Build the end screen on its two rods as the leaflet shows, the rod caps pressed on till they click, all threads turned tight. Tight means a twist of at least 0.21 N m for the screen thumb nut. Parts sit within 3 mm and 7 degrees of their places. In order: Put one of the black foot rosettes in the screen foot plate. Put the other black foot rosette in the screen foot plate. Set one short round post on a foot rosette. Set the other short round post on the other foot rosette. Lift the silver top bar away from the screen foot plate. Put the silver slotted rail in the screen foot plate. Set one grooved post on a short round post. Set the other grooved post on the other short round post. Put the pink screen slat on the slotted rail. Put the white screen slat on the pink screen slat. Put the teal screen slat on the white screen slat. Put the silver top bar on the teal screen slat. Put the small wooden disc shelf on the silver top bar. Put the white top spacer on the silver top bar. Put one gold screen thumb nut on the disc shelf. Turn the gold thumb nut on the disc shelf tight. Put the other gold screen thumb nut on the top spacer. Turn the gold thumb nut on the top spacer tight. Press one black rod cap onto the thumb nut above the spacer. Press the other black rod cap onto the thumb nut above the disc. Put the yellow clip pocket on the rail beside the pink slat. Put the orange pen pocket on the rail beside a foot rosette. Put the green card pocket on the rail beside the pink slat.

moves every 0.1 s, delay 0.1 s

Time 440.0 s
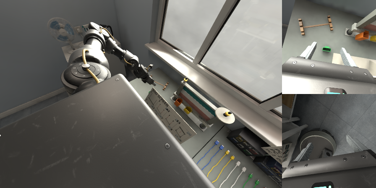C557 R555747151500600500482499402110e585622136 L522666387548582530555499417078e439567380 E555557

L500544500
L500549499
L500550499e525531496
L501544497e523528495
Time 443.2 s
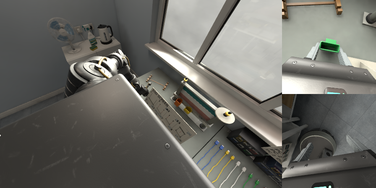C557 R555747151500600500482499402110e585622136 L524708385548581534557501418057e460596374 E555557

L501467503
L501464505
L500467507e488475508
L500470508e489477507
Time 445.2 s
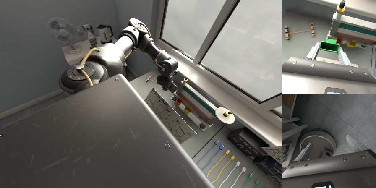C557 R555747151500600500482500402110e585622136 L558648357546581537557505418057e490563379 E555557

L540492463501500501500
L541492463501500501500e565484460
Re500500500 L541493463502500501500e563475454
L541492462e557476451
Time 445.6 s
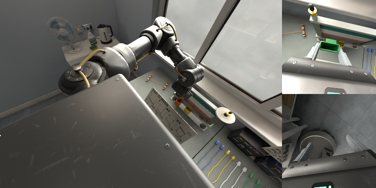C557 R555745151500600499482499402110e586621135 L575644341546581538556507418057e519556365 E555557

L541492461501500501500e546485453
L539496462501500501500e537497456
L539495464e534492454
L539497464501501500500e531492452
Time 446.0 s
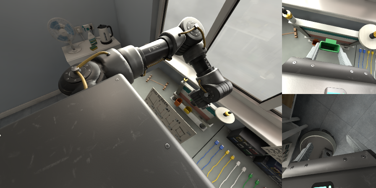C557 R555747151500600500482500402110e585622136 L592643325544581540557509418057e539552346 E555557

L538499466
L530504472
L520511481500500500500
L510521492e505521488
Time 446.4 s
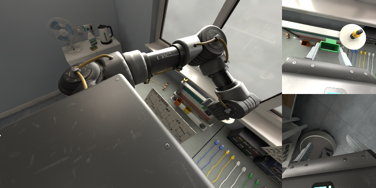C557 R555747152500600500482500402110e585622136 L606643312544580540556510418057e550551328 E555557

L503528499e501526496
L502530501
L504529500
L508528497
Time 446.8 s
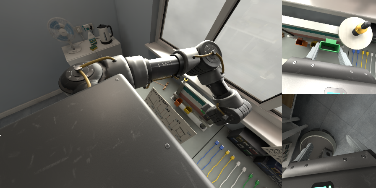C557 R555747151500600499482499402110e585622135 L609655311544580540556510418057e551561324 E555557

L509528494e499530491
L509532496e496535494
L507537501e493539495
L504539503e493535494
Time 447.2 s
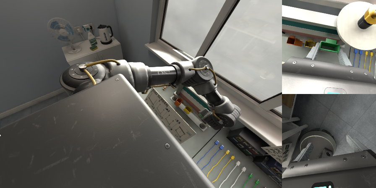C557 R555747152500600500482500402110e585622136 L613670310544580540556511418057e550577320 E555557

L501540502e492534493
L501537501e490534494
L503532502e490531493
L504527504
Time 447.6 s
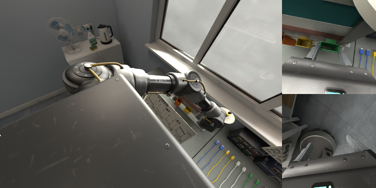C557 R555747151500600500482500402110e585622136 L614686311544580540556511418057e546591317 E555557

L505521504
L503513502e496512494
L501509501e495510498
L500504501500500500500e497506500
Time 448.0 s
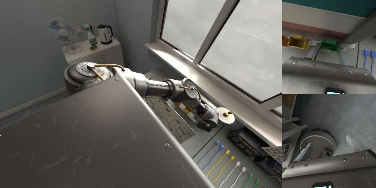C557 R555747151500600500482500402110e585622136 L615693312544580540556510418057e544597314 E555557

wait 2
L500500500
hold
L500501502
L500502505
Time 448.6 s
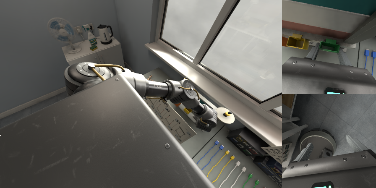C557 R555747151500600500482500402110e585622136 L615693312544580540556511418057e544598313 E555557

L499504505
L500504502
L501503500
L502502499
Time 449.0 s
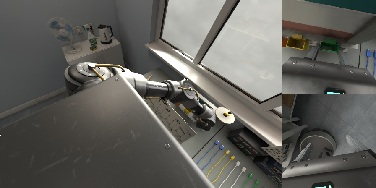C557 R555747151500600500482500402110e585622136 L615695313544581540556510418057e544598314 E555557

L502503499
L501504500
hold
hold
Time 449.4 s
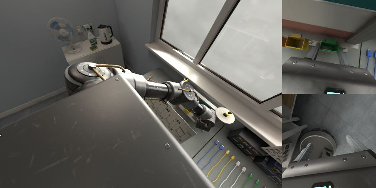C557 R555747151500600500482500402110e585622136 L616696313544581540556511418057e544599312 E555557

hold
L501501500498500499500
L501502500497500497500
L501503500495500496500
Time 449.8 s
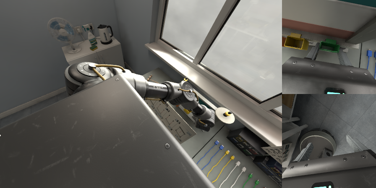C557 R555747151500600500482500402110e585622136 L616696313544581539556510418057e544599313 E555557

L500504500495500496500
L500505500496500497500
L500505500497500498500
L500503500
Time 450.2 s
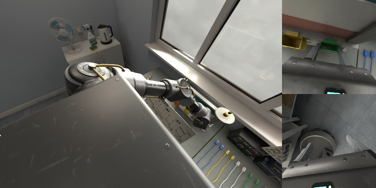C557 R555747151500600500482500402110e585622136 L616698312548581534556501417057e542600317 E555557

hold
hold
L500501501500500500511
hold
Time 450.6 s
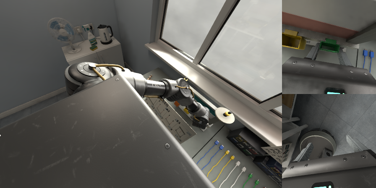C557 R555747151500600500482500402110e585622136 L616698313549581533556500417057e541600318 E555557

hold
hold
L499497499
L499492499
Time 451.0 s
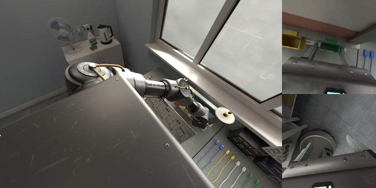C557 R555747151500600500482500402110e585622136 L615699313549581533556500417068e541601318 E555557

L499488499
L497488499
L497487498
L497485498
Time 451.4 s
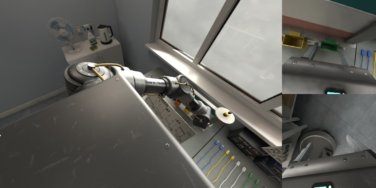C557 R555747151500600500482500402110e585622136 L615693312549581533556500417068e542597322 E555557

L497480498
L497472499
L498465499
L498461499
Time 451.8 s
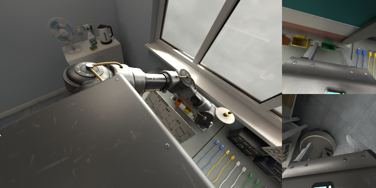C557 R555747151500600500482500402110e585622136 L614684311549581533556500417068e542593326 E555557

L498459500
L496459500e503475512
L494462503
L492466504
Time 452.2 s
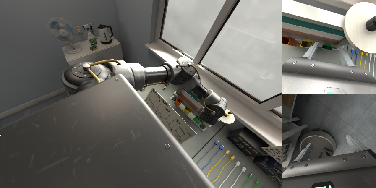C557 R555747151500600500482500402110e585622136 L612667311549581533556499417068e543583332 E555557

L491471507
L492475507
L494476507
L495475506
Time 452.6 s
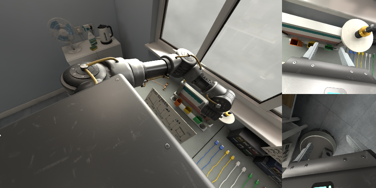C557 R555747151500600500482500402110e585622136 L609655314549581533556499417068e542576338 E555557

L493472502e502476505
L488471496e506466501
L479472487e510459494
L467476477e513455483
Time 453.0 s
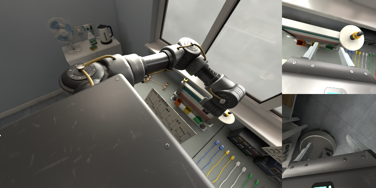C557 R555747151500600500482499402110e585622136 L605643313550580533556499417068e542566340 E555557

L460482472500500501500e515455475
L460485473e515457469
L468489479e512464470
L478492486e509471473
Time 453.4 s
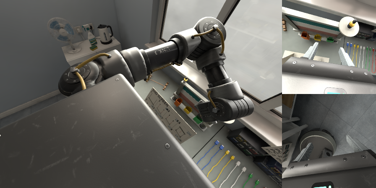C557 R555747152500600500482500402110e585622136 L589635303550580532555499417068e548547332 E555557

L487497493e505481482
L494499497
hold
L500500500
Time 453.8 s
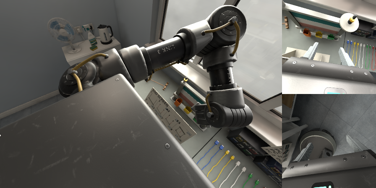C557 R555747151500600500482500402110e585622136 L585633300549581533556500417068e550539324 E555557

hold
hold
hold
hold
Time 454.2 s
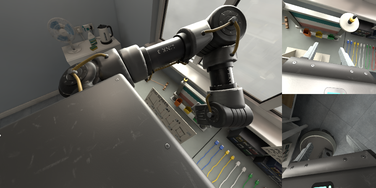C557 R555747151500600500482500402110e585622136 L585634300549581533556500417068e550539324 E555557

hold
hold
hold
hold
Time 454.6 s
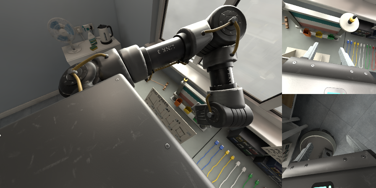C557 R555747151500600500482500402110e585622136 L585634300549581533556500417068e550539324 E555557

done
